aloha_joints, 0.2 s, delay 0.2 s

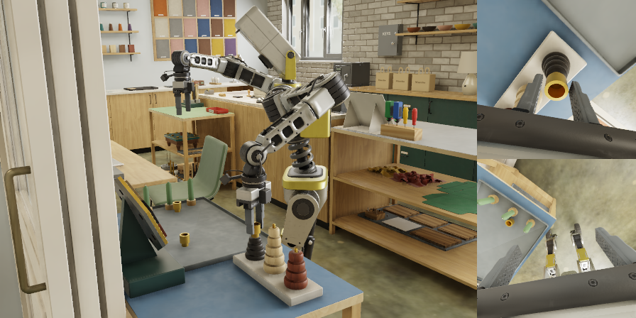R joints 113 13 -93 75 -68 98 -117, 465 -23 1183, 0 0 -100, 0 -100 0, 110. L joints 66 133 -102 108 98 -57 128, 75 591 937, 0 0 -100, -37 -93 0, 40. Torso joints 472. Base. Camera -126 1788 1417, 19 -95 -23, -98 -19 -3
[1.151, 2.325, -1.780, 1.877, 1.715, -1.003, 2.241, 0.37, 1.981, 0.223, -1.617, 1.309, -1.195, 1.715, -2.037, 1.00, 0.472, 0.000, 0.000, 0.000]

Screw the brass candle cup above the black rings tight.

[1.157, 2.327, -1.783, 1.879, 1.709, -1.002, 2.555, 0.37, 1.979, 0.223, -1.618, 1.310, -1.195, 1.714, -2.036, 1.00, 0.473, 0.000, 0.000, 0.000]
